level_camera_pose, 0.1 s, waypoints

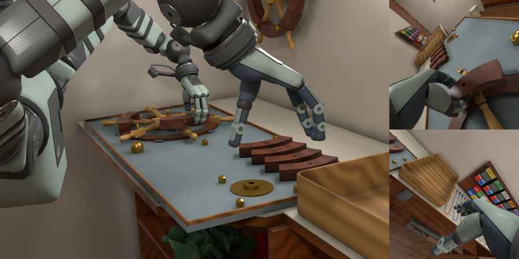R 85 197 659, 0 100 1, 98 0 20, 81, tips 13 -10 103, 18 89 104, 3 90 105, -11 90 102. L -25 377 1454, -4 100 -4, -55 1 84, 28, tips 13 -17 105, 19 -58 105, 6 -58 105, -8 -35 47. Base. Camera 438, -2 27 96, 100 7 0
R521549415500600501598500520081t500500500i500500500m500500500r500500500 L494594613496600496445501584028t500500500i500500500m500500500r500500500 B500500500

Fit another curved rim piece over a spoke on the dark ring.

L494595613496600496445501583014t501480495i499508498m499510497
